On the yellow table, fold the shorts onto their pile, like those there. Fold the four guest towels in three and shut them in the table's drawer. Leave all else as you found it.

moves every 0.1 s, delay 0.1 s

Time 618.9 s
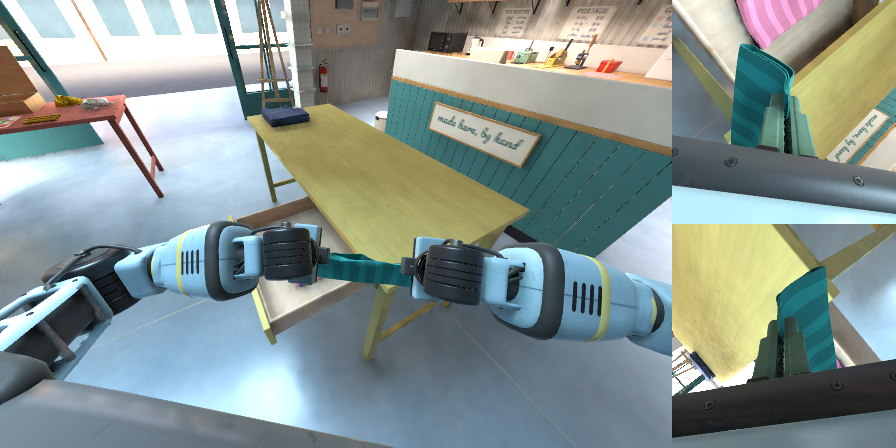C543 R546606331509577563489564424003e614564272 L488605339509577563511436576003e407577301 E509543

B497534469
B497536468
B497536467
B497537466
B497538466
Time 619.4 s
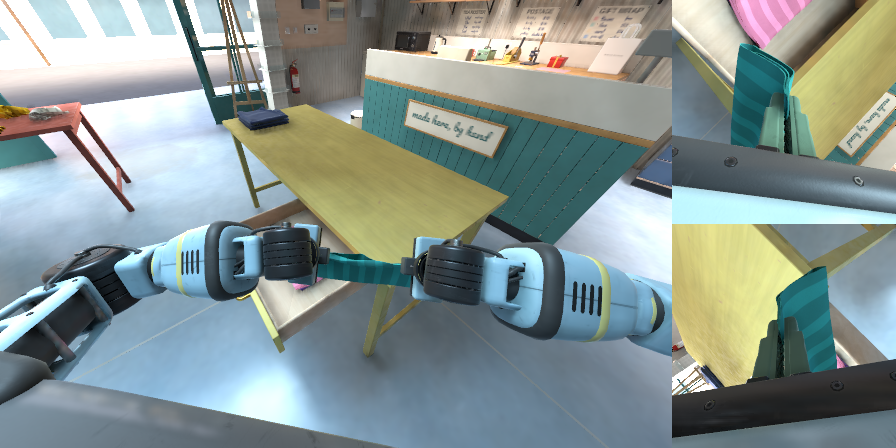C543 R547605331509577563489564424003e614564272 L488605339509577563511436576003e407577301 E509543

B497539465
B497539464
B497539464
B497539464
B497539464
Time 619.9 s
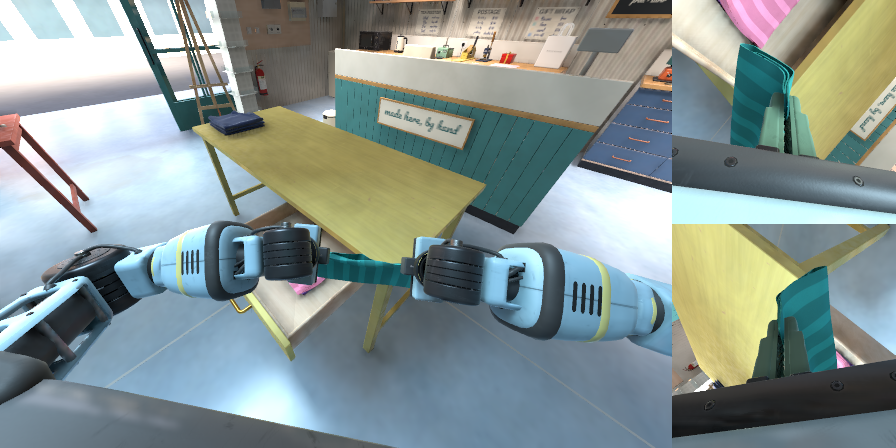C542 R547605331509577563489564424003e614564272 L488605339509577563511436576003e407577301 E509543

B496539464
B496538465
B497537466
B497536467
B497536468
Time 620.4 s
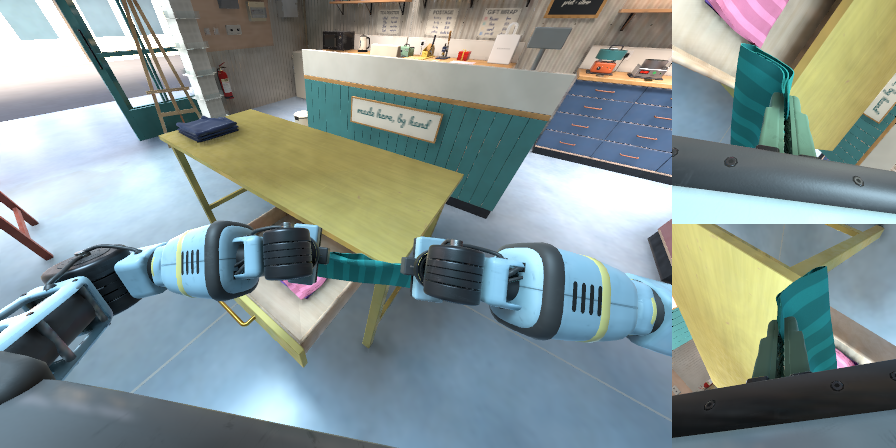C542 R547605331509577563489564424003e614564272 L488605339509577563511436576003e407577301 E509543

B497534469
B497532470
B497531472
B498529474
B498527475
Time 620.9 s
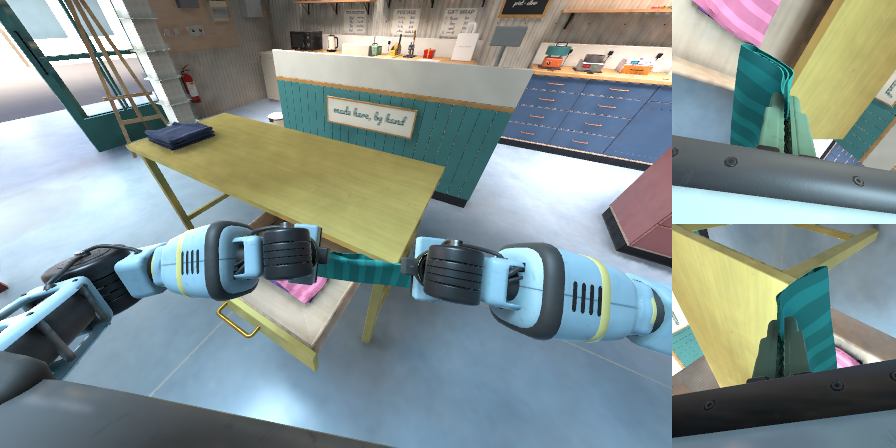C542 R547605331509577563489564424003e614564272 L488605339509577563511436576003e407577301 E509543

B498525477
B498523479
B498520481
B498517484
B498515486
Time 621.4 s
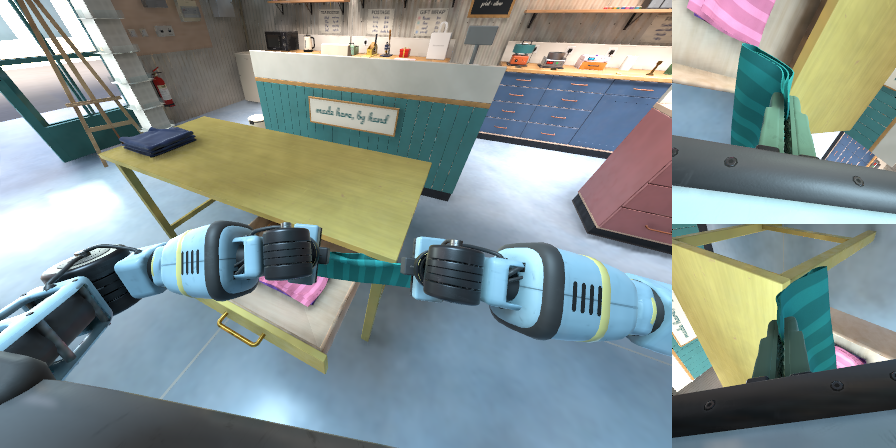C543 R547605331509577563489564424003e615564273 L488605339509577563511436576003e407577300 E509543

B498513489
B499510491
B499507493
B500504496
hold
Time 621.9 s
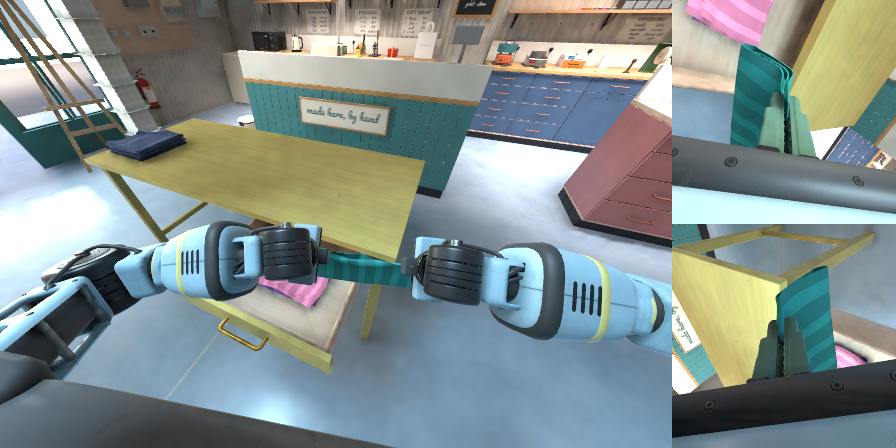C543 R547605330509577563489564424003e615564273 L488605339509577563511436576003e408577300 E509543

B500502499
B500505498
B501508497
B501511496
B501514495
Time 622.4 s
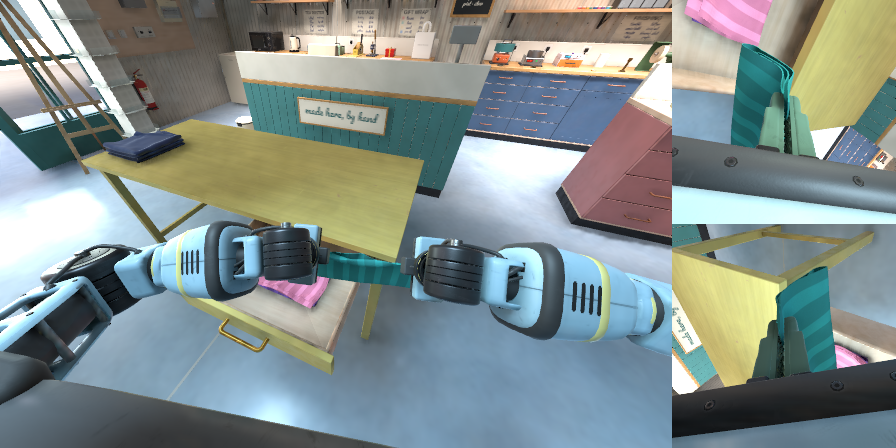C542 R547605331509577563489564424003e614564273 L488605339509577563511436576003e407577300 E509543

B502517494
B502519493
B502522492
B502525491
B503527490
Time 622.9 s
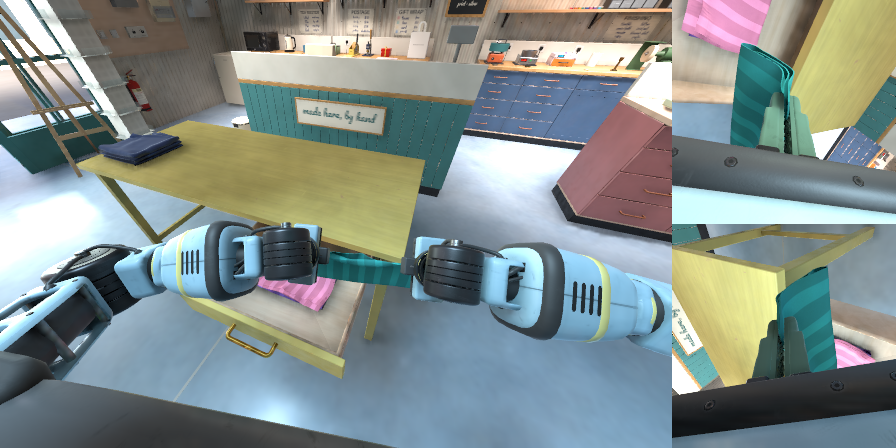C543 R546606331509577563489564424003e613564273 L488605339509577563511436576003e406577300 E509543

B503529490
B503531489
B504533488
B504535487
B504536487
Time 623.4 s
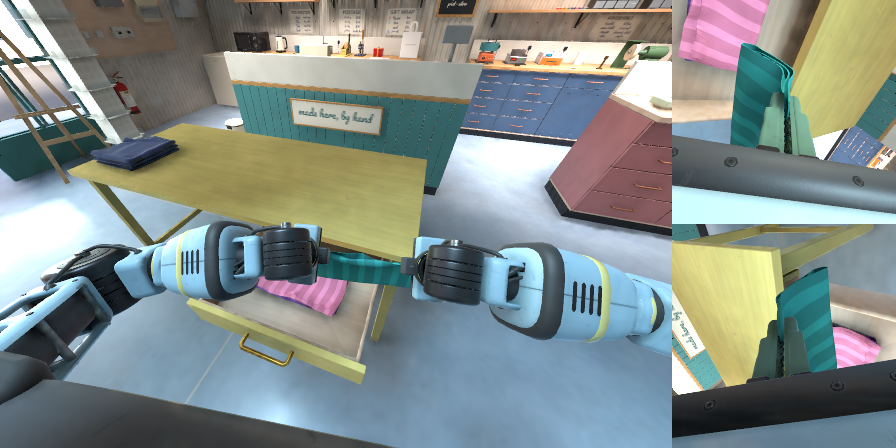C542 R546605331509577563489564424003e613564273 L488605339509577563511436576003e406577301 E509543

B504537487
B504537486
B504538486
B504538486
B504539486
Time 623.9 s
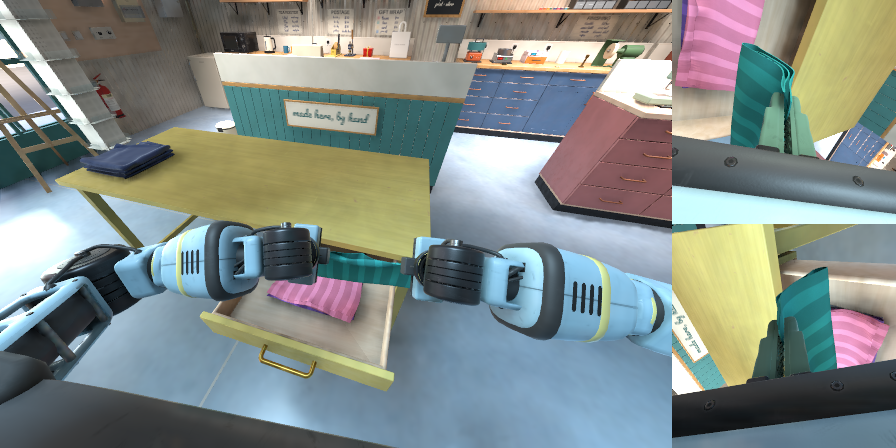C543 R547605331509577563489564424003e613564273 L488605339509577563511436576003e406577301 E509543

B504539486
B504538486
B504537486
B504537487
B504535488
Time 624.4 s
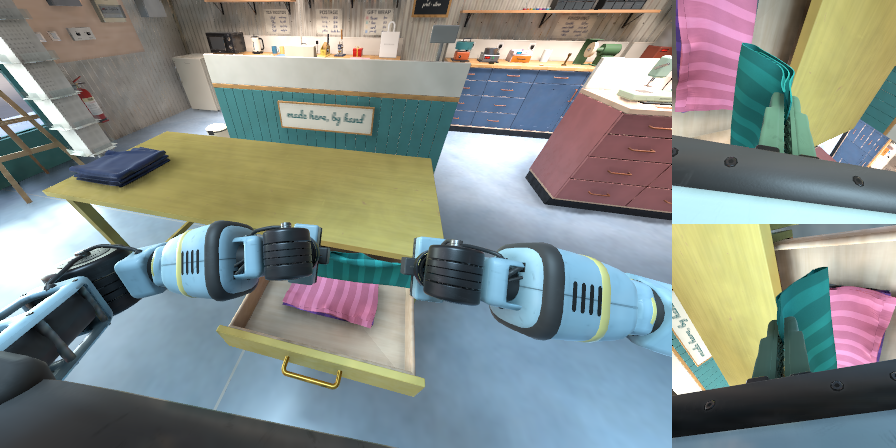C543 R547605331509577563489564424003e613564273 L488605339509577563511436576003e406577301 E509543

B504534488
B504532488
B503530489
B503528490
B502526490
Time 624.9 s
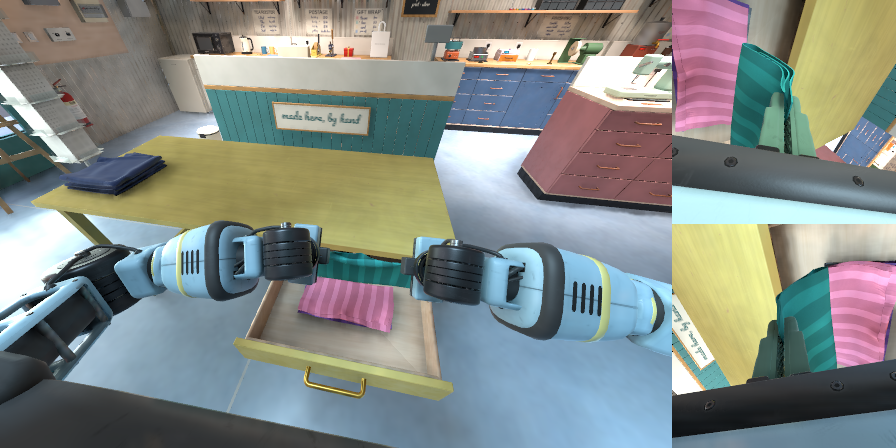C543 R547606330509577563489564424003e614564273 L488605339509577563511436576003e407577300 E509543

B502524491
B502521493
B502518494
B502515494
B501512495
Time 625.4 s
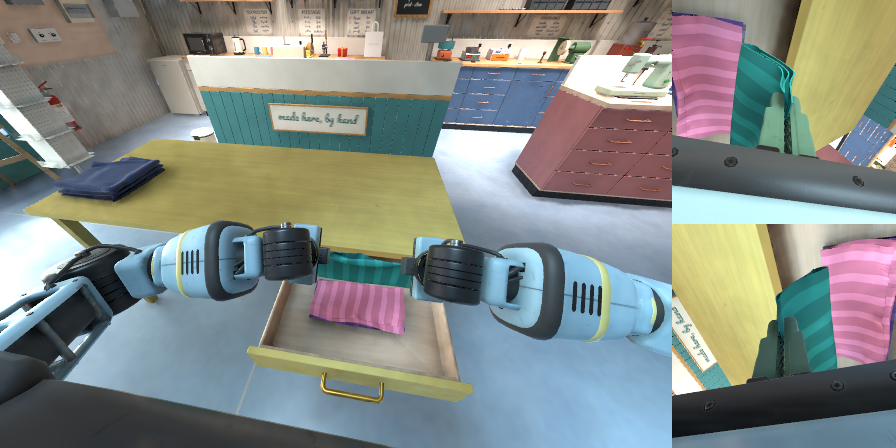C543 R547605330509577563489564424003e615564273 L488605339509577563511436576003e407577300 E509543

B501509497
B501506498
B500503499
hold
hold
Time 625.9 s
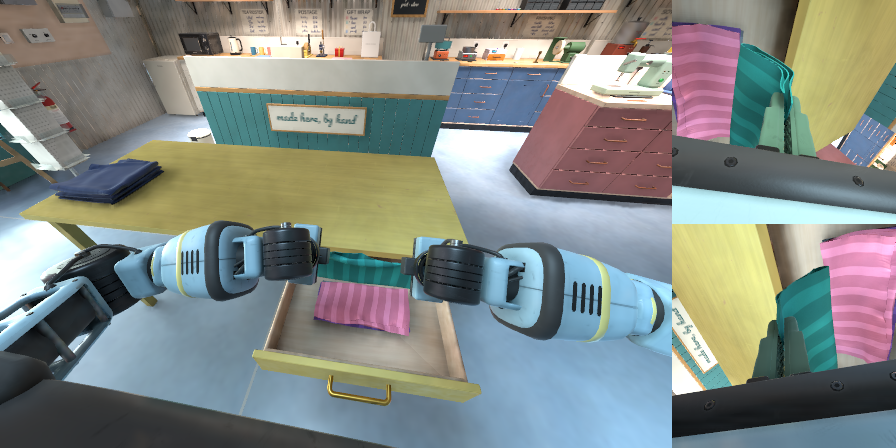C543 R547606330509577563489564424003e615564273 L488605339509577563511436576003e408577299 E509543

hold
hold
hold
hold
R502501504 L502501503
